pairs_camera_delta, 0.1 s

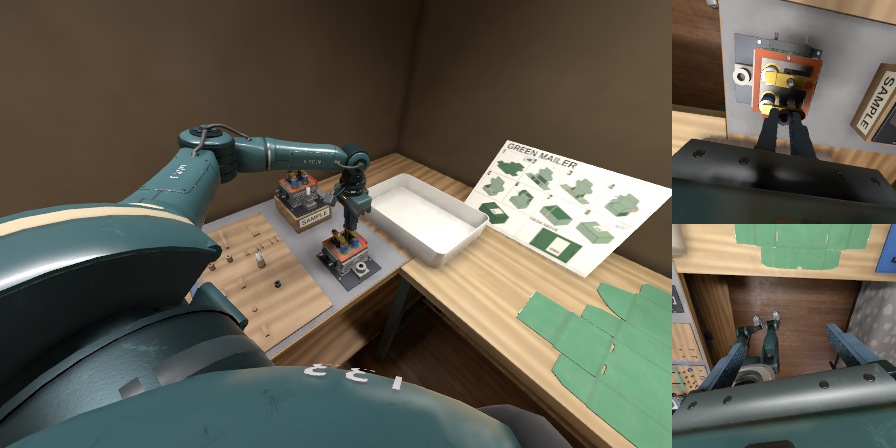R 453 72 54, 0 74 67, 79 41 -46, 110. L 43 1 671, 0 74 67, -54 -56 63, 16. Base. Head 38 42. Camera 582, 0 -74 -67

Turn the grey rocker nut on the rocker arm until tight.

R: position x=+0 y=+0 z=+0 | L: position x=+0 y=+1 z=-1 rotation rx=+0.0 ry=-0.4 rz=-0.3 grip=+10 | base forward=+0 left=+0 turn_left=+0.0 | head pan=-0.1 tilt=+0.0
